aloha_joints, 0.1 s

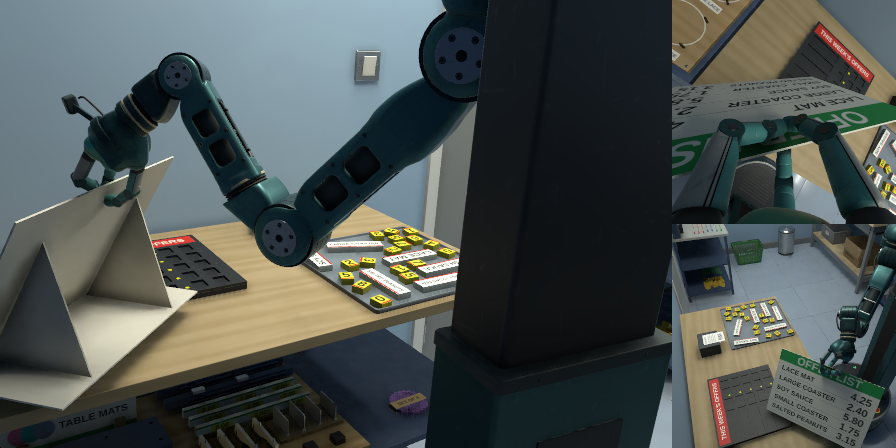R joints -42 35 110 24 -97 117, 484 377 1066, 53 17 -83, 27 -96 -2, 0, tips 0 -5 144, 4 3 151, -9 5 152. Torso joints 688. Base. Camera -586 490 1377, 85 -41 -32, -42 -91 5
[-0.733, 0.612, 1.916, 0.417, -1.696, 2.050, 0.00, 0.000, -0.005, 0.144, 0.004, 0.003, 0.151, -0.009, 0.005, 0.152, 0.688, 0.000, 0.000, 0.000]

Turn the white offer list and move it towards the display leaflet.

[-0.708, 0.652, 1.825, 0.540, -1.686, 1.934, 0.38, 0.000, 0.021, 0.122, -0.038, -0.022, 0.091, 0.039, -0.022, 0.089, 0.688, 0.000, 0.000, 0.000]
